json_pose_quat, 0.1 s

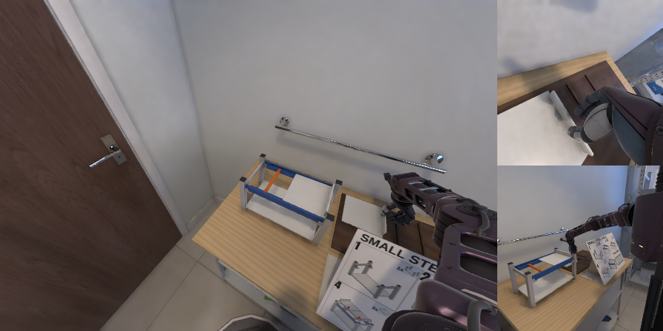R 381 -632 68, 9 22 -97, -37 -90 -24, 20, tips 13 23 105, 17 56 105, 3 56 105, -11 56 102, -23 58 92. Base. Camera 133 -19 662, 73 -13 -67, -18 -98 0
{"arm": {"position": [0.381, -0.632, 0.068], "rotation": [0.119, -0.974, 0.193, -0.023], "gripper": 0.020, "thumb": [0.013, 0.023, 0.105], "index": [0.017, 0.056, 0.105], "middle": [0.003, 0.056, 0.105], "ring": [-0.011, 0.056, 0.102], "little": [-0.023, 0.058, 0.092]}, "base": [0.000, 0.000, 0.000]}

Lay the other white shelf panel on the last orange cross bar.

{"arm": {"position": [0.381, -0.631, 0.052], "rotation": [0.118, -0.974, 0.192, -0.022], "gripper": 0.021, "thumb": [0.013, 0.022, 0.104]}}
